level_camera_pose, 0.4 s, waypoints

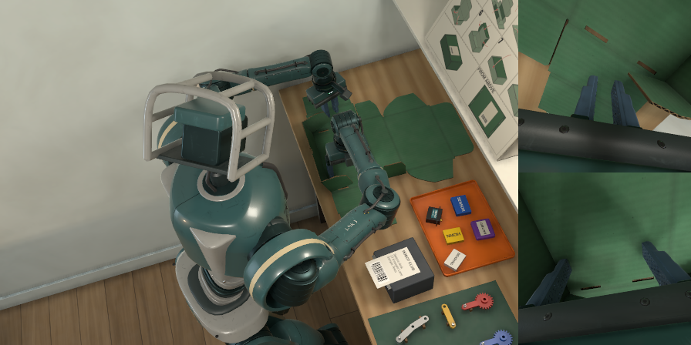R 12 1577 1124, 0 100 0, 98 0 22, 94. L -24 1556 1336, 7 100 1, -87 7 -49, 20. Base. Camera 1591, -13 80 58, 99 16 0
R503894531500600500598500522094 L494889584507600501413507451020 B500500500

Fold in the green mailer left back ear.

R503899531501600499598499522095 L503888588512599495443503418051
